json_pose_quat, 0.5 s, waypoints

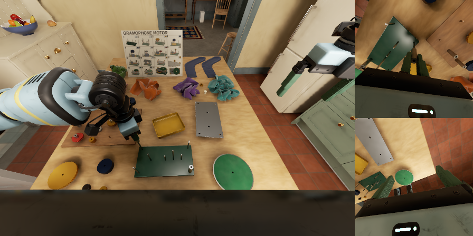R 440 -362 309, -1 -1 -100, -17 -99 1, 110. L 397 160 144, 0 0 -100, 85 53 0, 15. Base. Head 0 52. Camera 177 0 532, 62 0 -79, 0 -100 0
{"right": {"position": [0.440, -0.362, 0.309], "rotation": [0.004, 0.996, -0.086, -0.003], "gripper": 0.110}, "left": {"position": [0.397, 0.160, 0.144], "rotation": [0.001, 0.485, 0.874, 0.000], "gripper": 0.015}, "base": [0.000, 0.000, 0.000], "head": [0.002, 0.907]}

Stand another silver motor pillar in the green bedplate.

{"left": {"position": [0.398, 0.160, 0.108], "rotation": [0.002, 0.485, 0.874, -0.002], "gripper": 0.010}}
